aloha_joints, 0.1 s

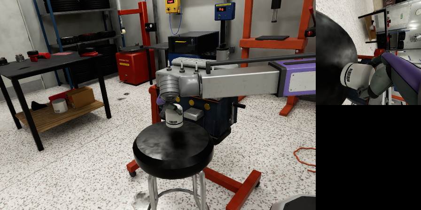R joints 23 89 217 -52 -85 33, 626 -423 897, -59 -25 -77, 39 -92 0, 67, tips 16 7 123, 24 88 123, 6 88 123, -8 28 67, -17 30 58. Torso joints 569. Camera 941 360 1300, -28 -87 -40, -94 34 -9
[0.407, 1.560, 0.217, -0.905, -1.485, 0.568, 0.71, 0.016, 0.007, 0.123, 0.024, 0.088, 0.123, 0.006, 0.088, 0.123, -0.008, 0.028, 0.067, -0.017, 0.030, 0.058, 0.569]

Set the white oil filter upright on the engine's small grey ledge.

[0.488, 1.561, 0.199, -0.905, -1.392, 0.498, 0.55, 0.018, 0.044, 0.114, 0.022, 0.066, 0.122, 0.006, 0.069, 0.120, -0.008, 0.028, 0.064, -0.017, 0.031, 0.057, 0.569]
